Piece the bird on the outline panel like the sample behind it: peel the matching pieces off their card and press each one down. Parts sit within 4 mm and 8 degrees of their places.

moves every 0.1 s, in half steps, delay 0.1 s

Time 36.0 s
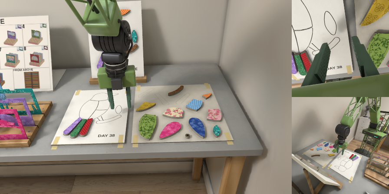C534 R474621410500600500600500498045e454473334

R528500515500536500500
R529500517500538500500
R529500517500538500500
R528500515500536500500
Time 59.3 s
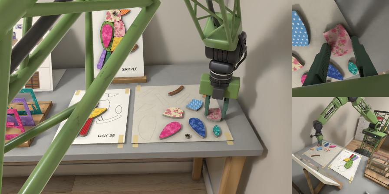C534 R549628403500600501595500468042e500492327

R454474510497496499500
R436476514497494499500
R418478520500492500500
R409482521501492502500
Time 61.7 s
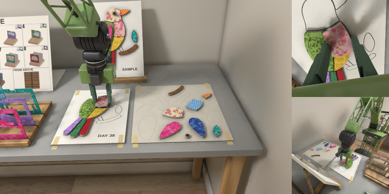C534 R454625424499600500600501494042e441480342

R500504500499500506500
R500506500500500512500
R501510502502500515500
R500508500501500513500
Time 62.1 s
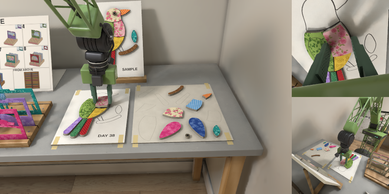C534 R454626424494600500600506494042e443481342

R498510501
R497508499
hold
R500500500500500500510
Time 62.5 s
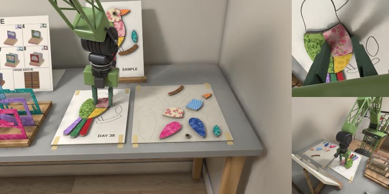C534 R453627424490599501599510494042e445483343

R500500500500500500505
hold
hold
hold
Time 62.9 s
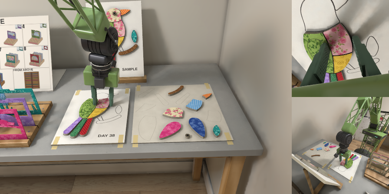C534 R454627424490599501599510494047e445483343

hold
R504496500500500488500
R507492500499500479500
R499492506499500484500
R495498508
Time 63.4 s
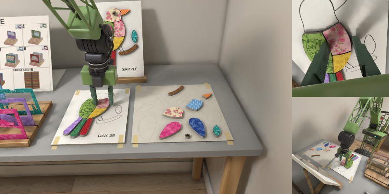C534 R454626424499600500600501494047e443482343

R496502505
hold
hold
R500500500500500500460
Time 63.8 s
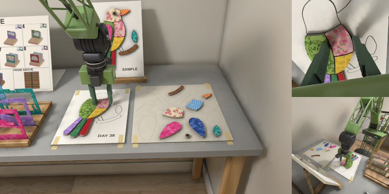C534 R453626425500600500600500494047e441482343

R500500500500500500460
R500500500500500500460
R500500500500500500469
hold
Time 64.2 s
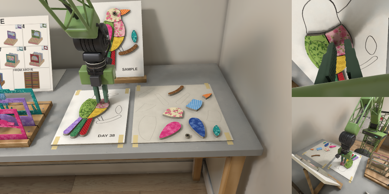C534 R453626425500600500600500494010e441482343

hold
R500506500
R500516500
R500520500
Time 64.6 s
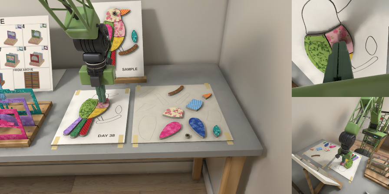C534 R453627425500600500600500494000e441482343

R500516500
R500510500
hold
hold
R500502500
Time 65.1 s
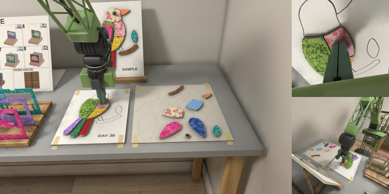C534 R453629425500600500600500494000e441484344

R502494499
R512484497500502500500
R525476494500504500500
R546472490500508500500
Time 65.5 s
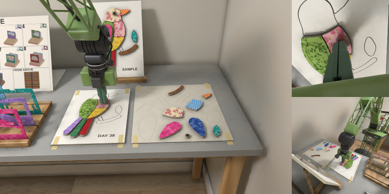C534 R455627425500600500600500493000e442483343

R564472486500512500522
R580476481500512500500
R591482479500512500540
R597486478500512500532
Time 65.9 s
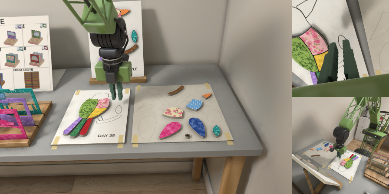C534 R470622421500600500599500485019e450479339

R598490477500512500539
R597496478500510500500
R597500478500510500500
R597500478499512498500
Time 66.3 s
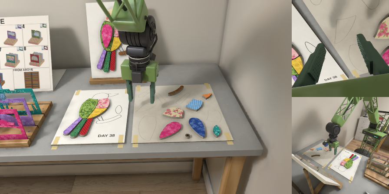C534 R491620416500600500597501476065e463479335

R595500479499512498500
R583506482500512500500
R568514484500512500500
R548514489500510500500
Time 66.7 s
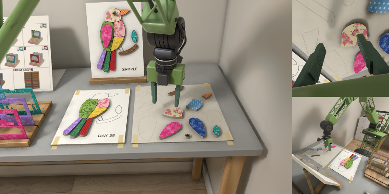C534 R511621412500600500595500467065e475481332

R531512493500506500500
R514506496
hold
hold
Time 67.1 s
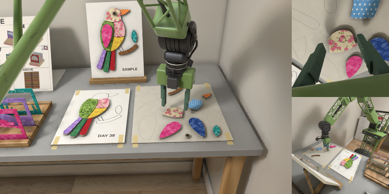C534 R517623411500600500593500464065e480483332

R500514500
R500526500
R500528500
R500518500
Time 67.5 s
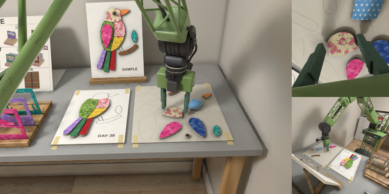C534 R517626410500600500593500464065e481485333

R500512500
hold
hold
R498500501500502500487
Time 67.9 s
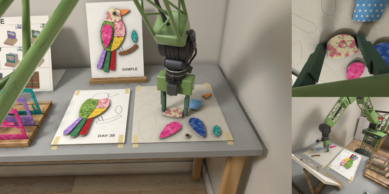C534 R517628410500600500593500464065e481486334

hold
hold
R500500500
hold
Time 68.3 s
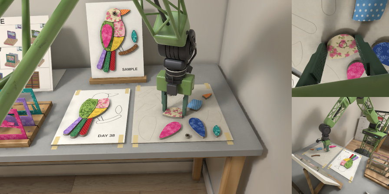C534 R516628411500600500593500463057e481486334

R500500500500500500493
R500500500500500500504
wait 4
R500496500
R498492501
R489484505500498500500
R477478509500496500500
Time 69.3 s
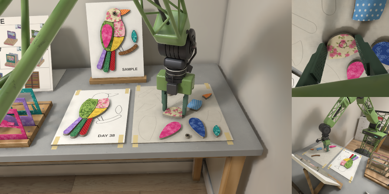C534 R516628411500600500593500463057e481486333

R459474518500494500500
R441474527500492500500
R427478534500492500500
R415482538500492500500
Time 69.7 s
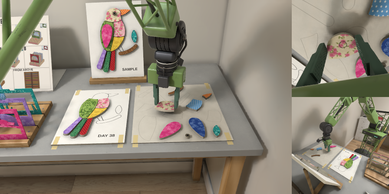C534 R508622414500600500594500467057e475483334

R411492539500492500500
R411498539500492500500
R411500539500492500500
R412500540500492500500
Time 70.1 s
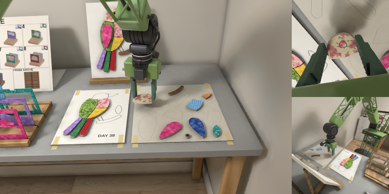C534 R489620423500600500596500473057e462482338

R412500540500492500500
R411502539501492502500
R411504539501492502500
R414508539500492500500
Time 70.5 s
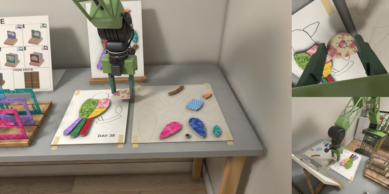C534 R469620431500600500598500479057e450485343

R424514533500490500500
R437516527500490500500
R458514519
R471512513501496502500
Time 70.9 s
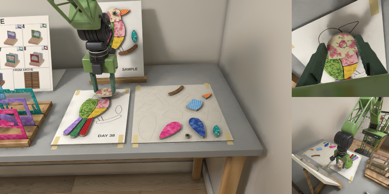C534 R451623439500600500599500486057e438490348

R487506506
R498502501500498500500
hold
hold
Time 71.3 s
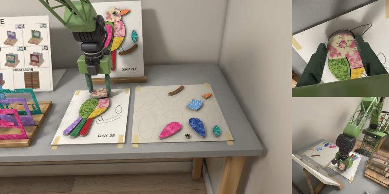C534 R449624440500600500599500488057e438491349

R500504500
R498508501
R498512501
R500512500
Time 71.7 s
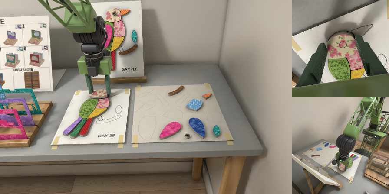C534 R449626440500600500599500488057e438492349

R500512500
R500508500
hold
R500500500500500500510
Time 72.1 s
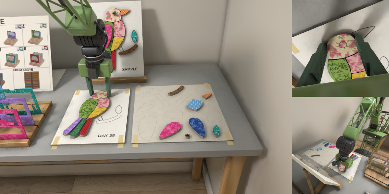C534 R449628440500600500599500488057e438493350

R500500500500500500505
hold
hold
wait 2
R500492500
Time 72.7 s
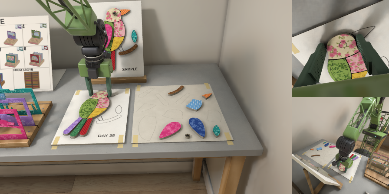C534 R449628440500600500599500488062e438493350

R499484498
R499486491
R499496487
R499502491
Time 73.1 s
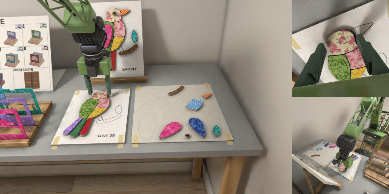C534 R449625439500600500599500488062e437491349

hold
hold
R500500500500500500460
R500500500500500500460
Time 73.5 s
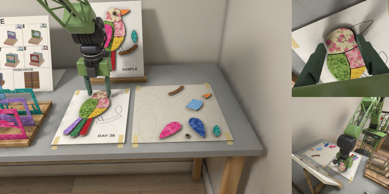C534 R449626439500600500599500488062e437491349

R500500500500500500460
R500500500500500500467
hold
hold
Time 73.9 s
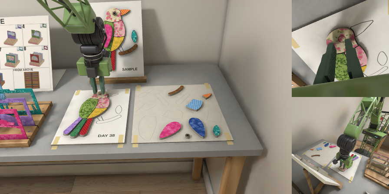C534 R449625439500600500599500488015e437490349

R500506500
R500516500
R500522500
R500518500
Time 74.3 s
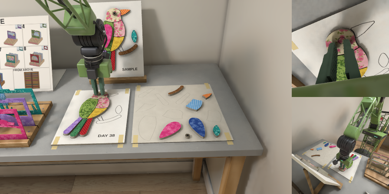C534 R449628439500600500599500488015e437491349

R500510500
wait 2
R500502500
R500494500
R512484500500504500500
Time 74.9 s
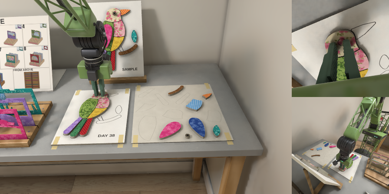C534 R449629439500600500599500488014e437492350

R528478499500510500500
R547474497500518500500
R567474494500526500513
R586478494500528500500
